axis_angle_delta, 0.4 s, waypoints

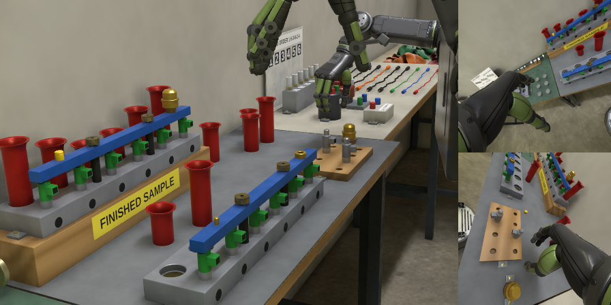R 321 -514 127, 0 1 -100, 67 75 1, 46, tips 15 16 124, 23 77 126, 6 78 126, -10 41 66, -22 39 59. L 280 381 396, 0 0 -100, -100 0 0, 96, tips 15 12 123, 21 -106 124, 4 -106 125, -13 -107 122, -28 -104 102. Base. Camera 197 1100 519, 24 -92 -30, -97 -24 -4

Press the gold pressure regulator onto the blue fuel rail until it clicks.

right position: -3.3 -7.4 -2.5; rotation: -0.16 0.00 0.99 2.6; gripper: 4.6; thumb: 0.0 0.0 0.1; index: 0.0 0.0 0.0; middle: 0.0 0.0 0.0; ring: 0.0 0.0 0.0; little: 0.0 0.0 0.0
left position: 0.0 0.0 0.0
base: 0.0 0.0 0.0
